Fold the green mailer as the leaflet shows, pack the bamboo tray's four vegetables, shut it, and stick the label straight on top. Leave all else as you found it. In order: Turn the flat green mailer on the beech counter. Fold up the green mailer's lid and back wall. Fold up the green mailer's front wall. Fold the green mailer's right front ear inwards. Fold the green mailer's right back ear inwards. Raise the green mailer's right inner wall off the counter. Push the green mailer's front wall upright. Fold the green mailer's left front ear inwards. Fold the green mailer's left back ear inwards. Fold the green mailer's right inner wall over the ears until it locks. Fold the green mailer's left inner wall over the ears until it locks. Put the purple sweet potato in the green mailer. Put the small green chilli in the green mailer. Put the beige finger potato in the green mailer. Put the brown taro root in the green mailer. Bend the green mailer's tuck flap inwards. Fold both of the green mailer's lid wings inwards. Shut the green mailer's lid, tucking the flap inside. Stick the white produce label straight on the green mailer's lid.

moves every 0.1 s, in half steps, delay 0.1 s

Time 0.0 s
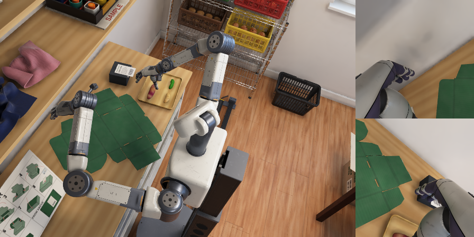C552 R513835557500600500405500533096t515488623i521606624m504606625r487607622l472604602e587727530 L430804465500600500595500468096t515512623i521394624m504394625r487393622l472396602e459787379

hold
R500494500 L500494500
R500482500e500482500 L500482500e500482500
R500464500e500464500 L500464500e500464500
R500448500e501450498 L500448500e500450500
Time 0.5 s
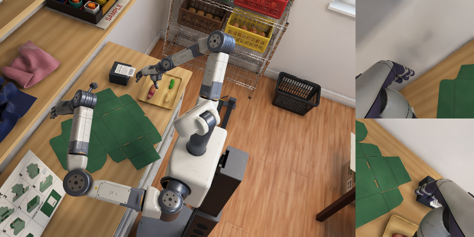C552 R512831557500600500405500533096t515488623i521606624m504606625r487607622l472604602e588723530 L430801465500600500595500468096t515512623i521394624m504394625r487393622l472396602e459784379

R501444498e503448495 L501444498e499448502
R500448500e503452497 L500448500e499450502
R500452500e502454499 L500452500e500454500
R499456502e500456500 L499456502e500456500
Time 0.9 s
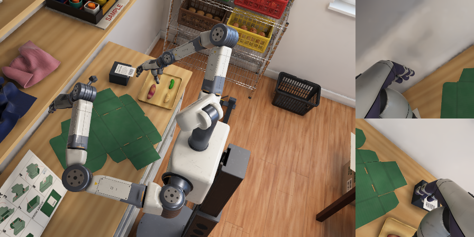C552 R513821557500600500405500532096t515488623i521606624m504606625r487607622l472604602e588714529 L430790465500600500595500468096t515512623i521394624m504394625r487393622l472396602e459774380

R500462500e499458504 L500460500e500460500
R500474500e494464509 L500474500e499466498
hold
L500500500
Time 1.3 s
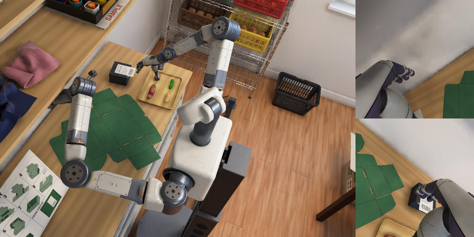C552 R513815557500600500405500532096t515488623i521606624m504606625r487607622l472604602e587707530 L430785465500600500595500468096t515512623i521394624m504394625r487393622l472396602e459767379

hold
hold
hold
hold
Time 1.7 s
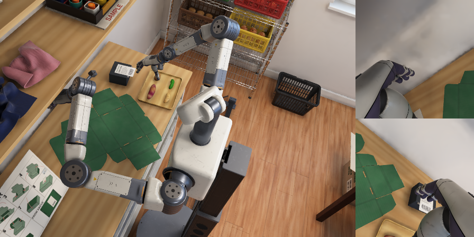C552 R512815557500600500405500533096t515488623i521606624m504606625r487607622l472604602e587707530 L430785465500600500595500468096t515512623i521394624m504394625r487393622l472396602e458768379

B500493505
B500481515
B500466527
B499453536
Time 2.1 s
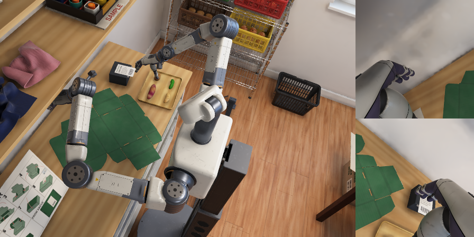C552 R509815560500600501404500529096t515488623i521606624m504606625r487607622l472604602e585707537 L430785464500600501596500471096t515512623i521394624m504394625r487393622l472396602e462768381

B497444542
B496440546
B494440546
B492444543
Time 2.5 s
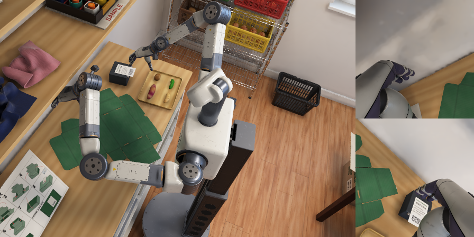C552 R500816575500600500401500516096t515488623i521606624m504606625r487607622l472604602e578707560 L434785470500600500599500484096t515512623i521394624m504394625r487393622l472396602e476768390

B492452537
B493464529
B494479518
hold
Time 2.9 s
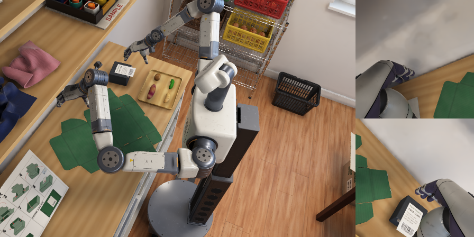C552 R494816583500600499400500507096t515488623i521606624m504606625r487607622l472604602e573707574 L438785472500600500600500493096t515512623i521394624m504394625r487393622l472396602e487768395

hold
hold
hold
R501502504
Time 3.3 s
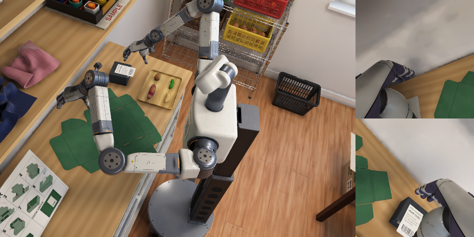C552 R493815580500600500400500507096t515488623i521606624m504606625r487607622l472604602e573707574 L437785470500600500600500493096t515512623i521394624m504394625r487393622l472396602e487768395

hold
hold
hold
hold
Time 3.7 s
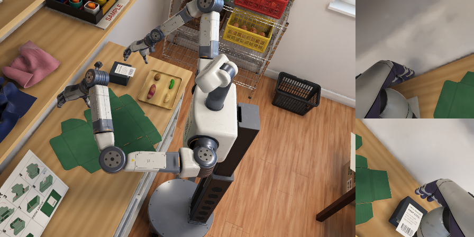C552 R494815581500600500400500507096t515488623i521606624m504606625r487607622l472604602e573707574 L438785471500600500600500493096t515512623i521394624m504394625r487393622l472396602e487768395

hold
hold
Lt501500500i500499500
Lt524485503i501491496m500495499r500499500
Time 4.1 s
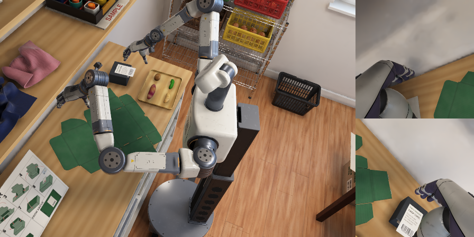C552 R494815581500600500400500507096t515488623i521606624m504606625r487607622l472604602e573707574 L437785471500600500600500493096t515512623i521394624m504394625r487393622l472396602e487768395

Lt552455494i503480490m500483497r499490497l499497498
Lt558426475i505465476m500470490r497479491l496495496
Lt530411456i505468475m500463481r496475486l491488490
Lt494426457i503482483m500476486r496475481l489482483
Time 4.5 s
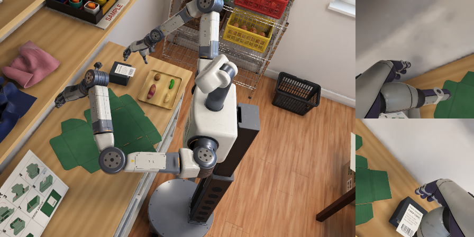C552 R494815581500600500400500507096t515488623i521606624m504606625r487607622l472604602e573707574 L437785471500600500600500493065t579443602i526363604m504364616r485374614l468392600e487768395

Lt480456473m500487490r498483486
Lt483481489i500498497m501493493r499489490l496492491
Lt492493495l498497496
Rt502501500i500501500 Lt494496497m500496496l499498497
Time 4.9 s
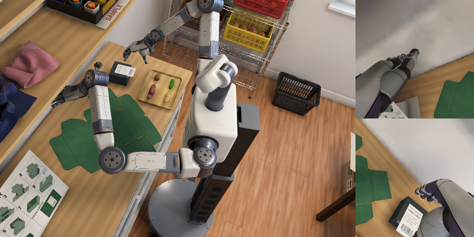C552 R494815581500600500400500507096t515488623i521606624m504606625r487607622l472604602e573707574 L437785471500600500600500493030t559398575i526360601m505348603r483356598l461380589e487768395

Rt524515503i501509496m500505499r500501500 Lt496498499
Rt552545494i502520490m500517497r499510496l499503498 Lt498499500
Rt558573475i505535476m500530490r498521491l496505496
Rt530589456i505532475m500537481r496525486l491512490
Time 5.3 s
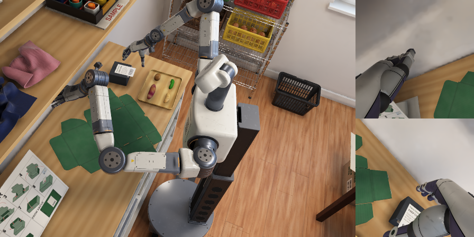C552 R494815581500600500400500507082t566527618i523624615m504624622r487617618l471606602e573707574 L437785471500600500600500493028t556396574i526359601m504346602r483355598l461379588e487768395

Rt494574457i503518483m501529481r496526482l489518483
Rt479544474m501515488
Rt483519490i501502497m500506494r499510490l496508491
Rt492507495r499504495l498503496
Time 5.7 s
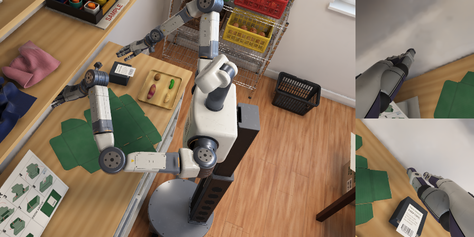C552 R494815581500600500400500507031t561600576i526640601m505652604r483643600l461621588e573707574 L437785471500600500600500493028t556396574i526359601m504346602r483355598l461379588e487768395

Rt494504498l499502497
Ri500503496 L501508496500502500500
L502522492501508498500
L506540485499514496500
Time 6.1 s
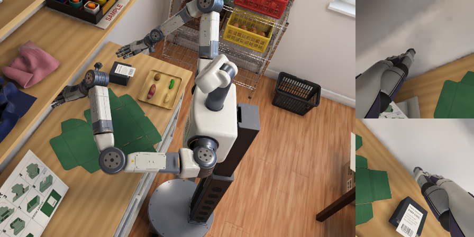C552 R494815581500600500400500507028t556604574i526641601m504653602r482645597l461620588e573707574 L438787470500600500600500491028t556396574i526359601m504346602r483355598l461379588e487769394

R501500498 L509560475500522494500
L515578467500528492500e512564449
L523594461500534492500e520582439
L535606456500538492500e529586429
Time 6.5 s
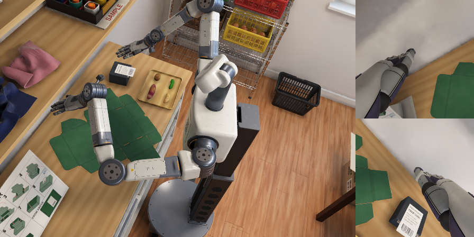C552 R494815581500600500400500507028t555604574i526641601m504653602r482645597l461620588e573707574 L441801465505600499596495473028t556396574i526359601m504346602r483355598l461379588e489780385

L547616448502542494500e543592418
L561620444503544495500e555592409
L576618440503548497500e569588407
L589614439502548499500e579578405
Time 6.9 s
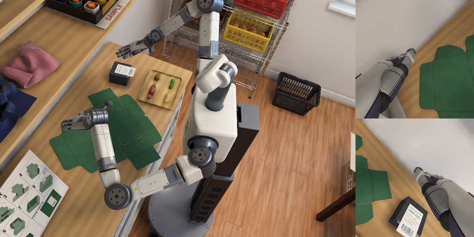C552 R494815581500600500400500507028t555604574i526641601m504653602r482645597l461620588e573707574 L452823454508600498584492446028t556396574i526359601m504346602r483355598l460379588e500798368

L601606440504548501500e589568406
L611598443503548503500e597554408
L618582447505546503500e600540413
L619568451505544505500e600526421
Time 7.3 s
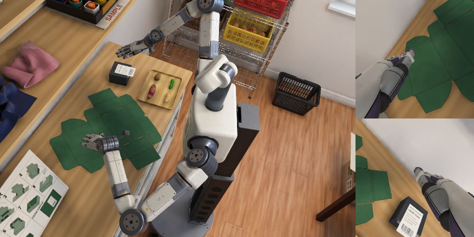C552 R494815581500600500400500507028t555604574i526641601m504653602r482645597l461620588e573707574 L473842443505600499562496422028t556396574i526359600m504346602r483355598l460379588e518809351

L617554457505542505500e593512430
L611540466505538505500e585500440
L598528473505532503500e572492449
L587518478503528503500e559488458
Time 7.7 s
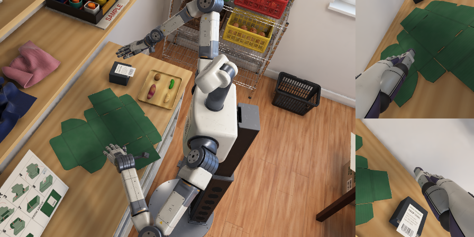C552 R494815581500600500400500507028t555604574i526641601m504653602r482645597l461620588e573707574 L495851436501600501540501408028t556396574i526359600m504346602r483355598l460379588e535810338

L571512484503522503500e546486467
L553506489503516503500e535488476
L533504492502510501500e523492485
L516502496500506500500
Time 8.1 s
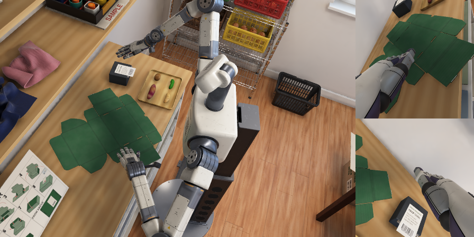C552 R494815581500600500400500507028t555604574i526641601m504653602r482645597l461620588e573707574 L506853434499600503529504404028t556396574i526359600m504346602r483355598l460379587e543807333

hold
Ll500498497
hold
hold
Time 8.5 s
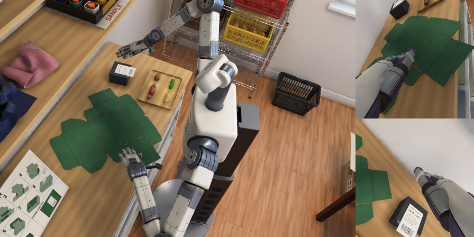C552 R494815581500600500400500507028t555604574i526641601m504653602r482645597l461620588e573707574 L506853434499600503528503404028t556396574i526359600m504346602r483355598l461379588e543807333

hold
R499498502
R496496507499500504500 L500500500
R491494512500502508500
R487492519499502510500
R483490524501502513500
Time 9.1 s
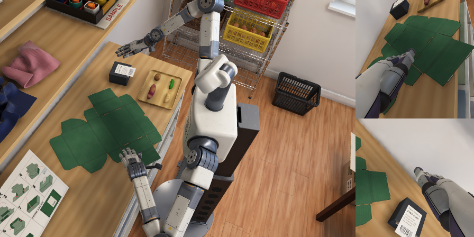C552 R493814583497600500400497508028t555604574i526641601m504653602r482645597l461620588e575709576 L506853434499600503528503404028t556396574i526359600m504346602r483355598l461379588e543807333

R479488532500504516500
R476486537501506519500
R473486545503506521500
R471484552502508523500
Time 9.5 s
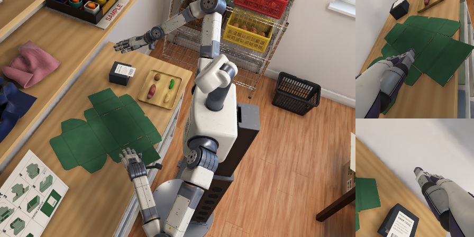C552 R488812589486599500402486511028t555604574i526641601m504653602r482645597l461620588e580714581 L506853434499600503528503404028t556396574i526359600m504346602r483355598l461379588e543807333

R472486557501510525500e537556541
R473490563503512526500e536564543
R472496567504512524500e532574544
R471502571506514524500e528580543
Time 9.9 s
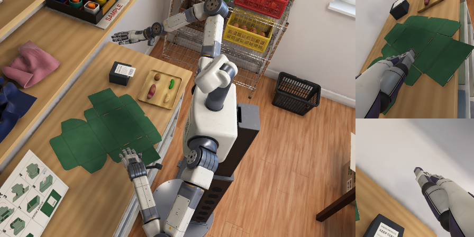C552 R482809600470595503406470517028t555604574i526641601m504653602r482645597l461620588e586726589 L506853434499600503528503404028t556396574i526359600m504346602r483355598l461379588e543807333

R471508569504516522500e523586539
R472518567505518518500e517594538
R469528562503518513500e507600535
R467540555501516511500e496604532
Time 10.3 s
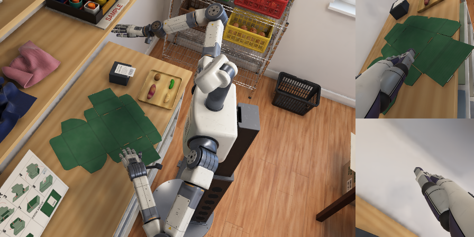C552 R475811614458590509414457526028t555604574i526641601m504653602r482645597l461620588e589743596 L506853434499600503528503404029t556396574i526359600m504346602r483355598l461379587e543807333

R461550545500514506500e484606527 Ll499498497
R456562532500512500500e471608521
R450568518499508496500e460606516
R445570506501504490500
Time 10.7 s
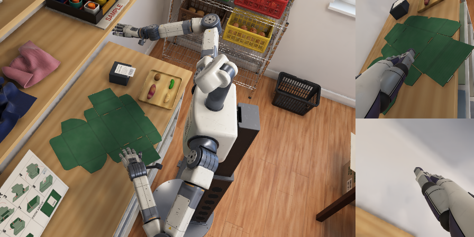C552 R468822622456589512418455534028t555604574i526641601m504653602r482645597l461620588e585764601 L506853434499600503528503404029t556396574i526359600m504346602r483355598l460379588e543807333

R444570499504502485500
R447570496506498477500e437582495
R452570493510494472500e432570490
R459566489511488468500e433560486
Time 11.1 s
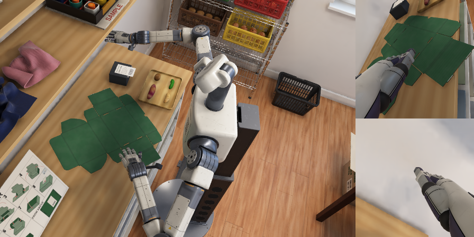C552 R458836622467593514413464534028t555604574i526641601m504653602r482645597l461620588e573780600 L506853434499600503528503404029t556396574i526359600m504346602r483355598l460379588e543807333

R469568485510484463500
R477564484508478461500
R483556479509472459500
R489552472507466458500
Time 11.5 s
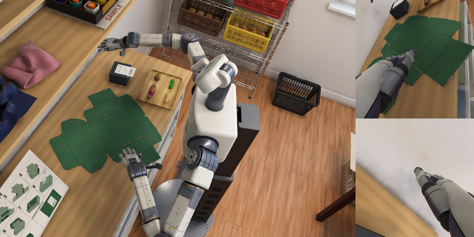C552 R453849619489598517403486521028t555604574i526641601m504653602r482645597l461620588e560789596 L506853434499600503528503404029t556396574i526359600m504346602r483355598l460379588e543807333

R491548464505462460500
R492540459500456463500
R495534451496452468500
R494526447493448471500
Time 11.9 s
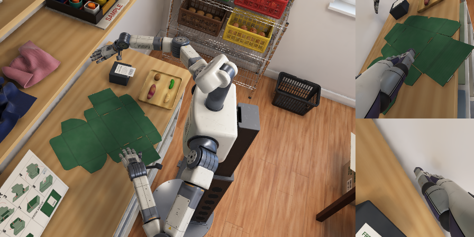C552 R452857612510598519401512494028t555604574i526641601m504653602r482645597l461620588e549794591 L506853434499600503528503404029t556396574i526359600m504346602r483355598l460379587e543807333

R493520442492446477500
R490510437489444480500
R489506435485444486500
R487498434484444490500
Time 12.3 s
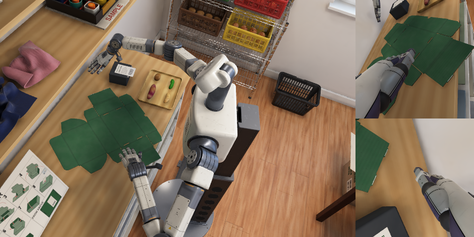C552 R451861600518597519413525458028t555604574i526641601m504653602r482645597l461620588e539796585 L506853434499600503528503404029t556396574i526359600m504346602r483355598l460379587e543807333

R486496436483444495500
R484490438484446500500e456496472
R485488440483450502500e462494471
R486484443484452504500e463492476
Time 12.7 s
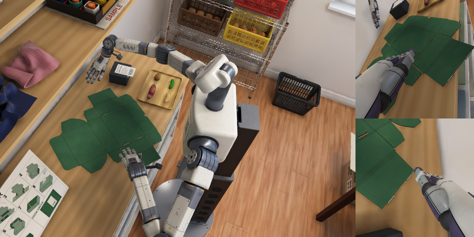C552 R448860587515598514435520427028t555604574i526641601m504653602r482645597l461620588e530796579 L506853434499600503528503404029t556396574i526359600m504346602r483355598l460379587e543807333

R487482447484456506500e467496475
R488482451483460508500e469496475
R487482455483466510500e473494478
R490486460485470508500
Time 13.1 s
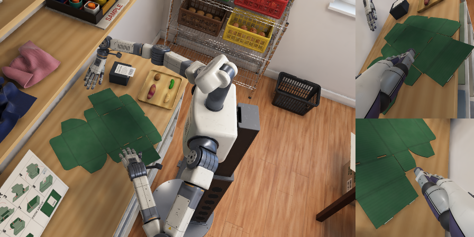C552 R445856576507600506459509409028t555604574i526641601m504653602r482645597l461620588e524795575 L506853434499600503528503404029t556396574i526358600m504346602r483355598l460378587e543807333

R490486466489474510500
R493486473490478508500
R496488478492482506500
R496492482495488505500
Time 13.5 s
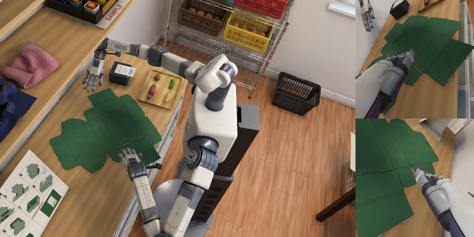C552 R443854570501600499475499403028t555604574i526641601m504653602r482645597l461620588e521795572 L506853434499600503528503404029t556396574i526358600m504346602r483355598l460378587e543807333

R496494491497492503500
R499498496 Li500499499
hold
Ll500498497
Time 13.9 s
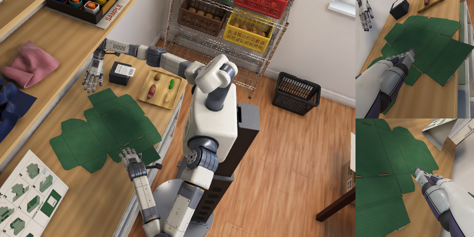C552 R443853568499600497480497402028t555604574i526641601m504653602r482645597l461620588e520795571 L506853434499600503528503404029t556396574i526358599m504346602r483355598l460378587e543807333

Li500499498
hold
R501508498500502500500 L507504506
R507528496500510500500 L524516519500506500500i500500499
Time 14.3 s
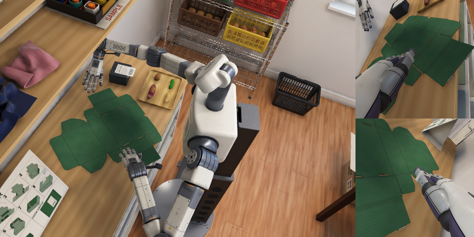C552 R443853568499600497479497402028t555604574i526641601m504653602r482645597l461620588e520795571 L507853434499600503528503404028t556396574i526359601m504346602r483355598l461378587e543808333

R514552493500518500500 L546530535500510500500
R520574493500524500500 L561540550500514500500i500499499
R523584492498526499500e549540519 L571546559500514500500i501496495
R523584492498526499500e545536516 L575548561502516501500
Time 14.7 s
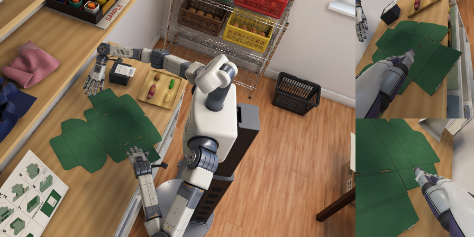C552 R446866566499600497466497406028t555604574i526641601m504653602r482645597l461620588e528802575 L517860443499600503520503402028t556396574i526360601m504346602r483355598l461378587e544817339

R519568493500522500500 L575550560500516500500
R510540494500514500500 L575550560500516500500
R503514497 L571548559500516500500
L568544554502516499500
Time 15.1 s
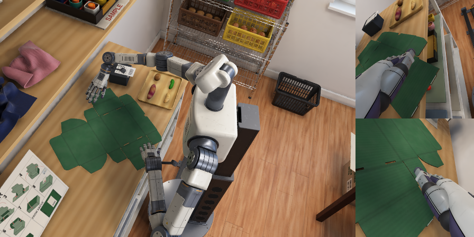C552 R449875565499600497456497410028t555604574i526641601m504653602r482645597l461620588e533806576 L532870455500600503509503400028t556396574i526360601m504346602r483355598l461378587e546829348

L556538544502512499500
L534522528
L512508509500502500500
L500500500
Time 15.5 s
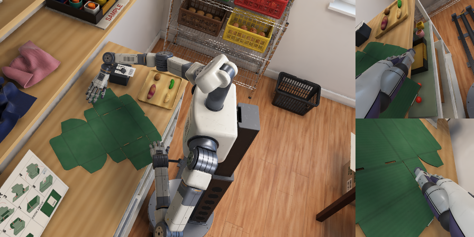C552 R449875565499600497456497410028t555604574i526641601m504653602r482645597l461620588e533806576 L539875461500600504504504400028t556396574i526360601m504346602r483355598l461378587e549834354

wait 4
L498500499
hold
hold
hold
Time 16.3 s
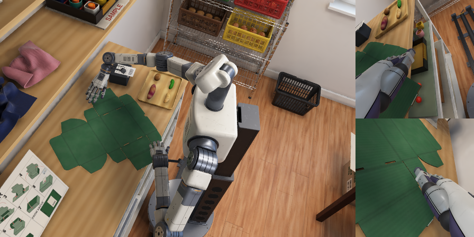C552 R448875565499600497456497410028t555604574i526641601m504653602r482645597l461620588e533806576 L539875461500600504504504400028t556396574i526360601m504346602r483355598l461378587e549834354

R500520500 L500518500
R499540502 L499536502
R502556501 L500550500
R499552502 L500546500
R502536501 L500530500
